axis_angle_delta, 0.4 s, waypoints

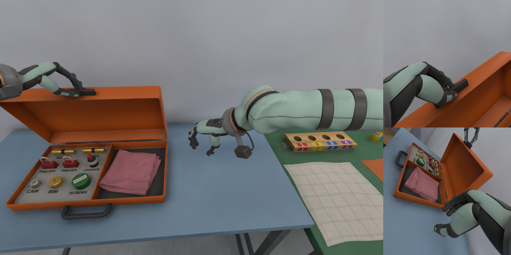R 494 -59 140, 8 11 -99, 56 82 14, 30, tips 13 18 105, 18 61 105, 3 61 105. L 590 254 270, 36 -47 -81, -86 16 -48, 3, tips 14 -30 104, 18 -47 105, 4 -44 105. Base. Camera 165 -5 491, 76 -6 -64, -6 -100 1

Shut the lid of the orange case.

right position: 0.0 0.0 0.0; rotation: -0.95 -0.08 -0.32 0.1; gripper: 3.0; thumb: 0.0 0.0 0.0; index: 0.0 0.1 0.0; middle: 0.0 0.0 0.0
left position: -4.1 -0.1 -1.5; rotation: -0.35 -0.89 -0.29 12.7; gripper: 0.0; thumb: 0.0 -1.3 -0.5; index: -0.1 0.9 -0.3; middle: 0.0 0.5 -0.2
base: 0.0 0.0 0.0
